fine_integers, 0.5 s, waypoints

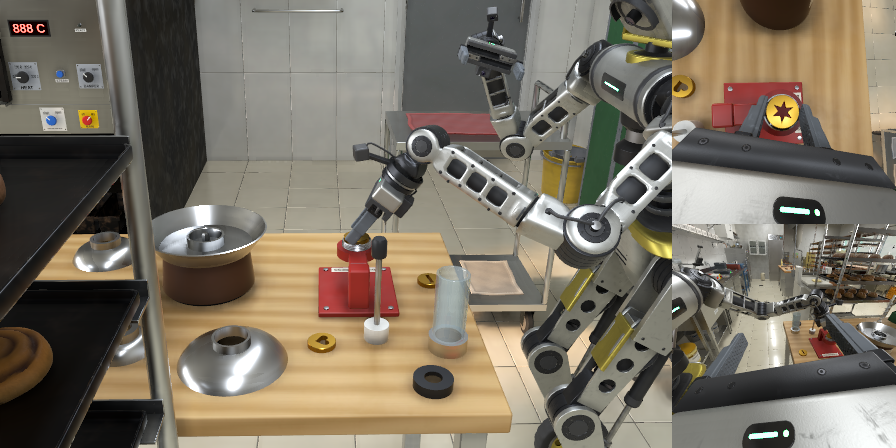R 329 -101 349, 9 99 -7, 96 -7 26, 110. L 613 225 114, 56 -11 -82, -19 -98 0, 44. Camera 624 1298 607, 2 -91 -41, -100 -3 0
32901,-10058,34902,-12010,-14196,-14240,11000,61272,22520,11377,29294,-2855,9182,4446

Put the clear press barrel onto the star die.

32895,-10059,34900,-12010,-14195,-14240,11000,60956,22668,12341,29329,-2782,9095,6646
